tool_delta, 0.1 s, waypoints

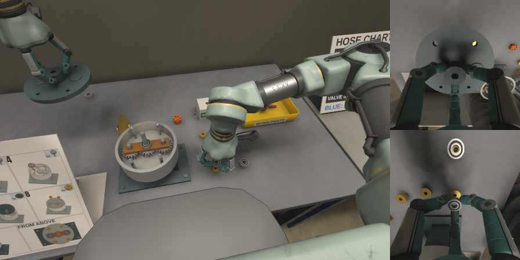R 65 514 274, 0 100 0, -33 0 -94, 23, tips 0 -20 146, 16 9 145, -17 9 145. L -373 310 426, 0 100 0, 76 0 65, 33, tips 0 25 145, 22 -12 146, -20 -12 146. Camera 570, 0 79 61, 100 0 0

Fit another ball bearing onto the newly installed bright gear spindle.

R493502432500500500485t500508496i491495495m509494495 L500500497500500501485t502472485i465523472m529516480
